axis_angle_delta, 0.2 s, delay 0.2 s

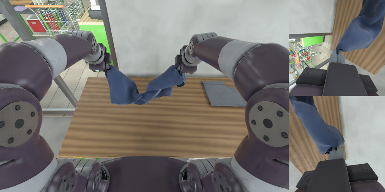R 483 -165 664, 59 0 -81, 81 0 59, 4. L 486 172 673, 59 0 -81, -81 0 -59, 5. Base. Head 0 52. Camera 17 0 1043, 62 0 -78, 0 -100 0

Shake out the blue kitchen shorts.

right position: 1.3 -0.9 6.2; rotation: 0.00 -1.00 0.00 13.8; gripper: 0.4
left position: 1.1 1.0 6.2; rotation: -0.01 -1.00 0.00 13.9; gripper: 0.4
base: 0.0 0.0 0.0
